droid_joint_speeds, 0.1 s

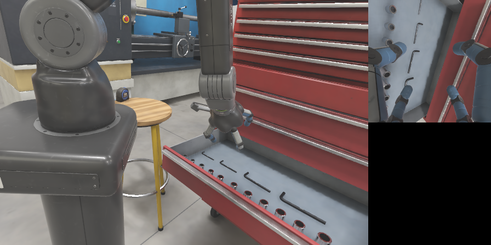R joints 82 28 0 141 -59 -36 56, 207 -384 748, 57 -37 -73, 9 -86 50, 100, tips 0 -58 147, 58 0 147, 0 58 146, -58 0 146. Camera -409 -186 1035, 92 -7 -40, -4 -100 8

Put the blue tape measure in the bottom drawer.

[-0.64, -0.13, 0.26, -0.15, 0.57, 0.75, 0.12, 0.33, 0.000, 0.000, 0.000, 0.000, 0.000, 0.000, 0.000, 0.000, 0.000, 0.000, 0.000, 0.000]
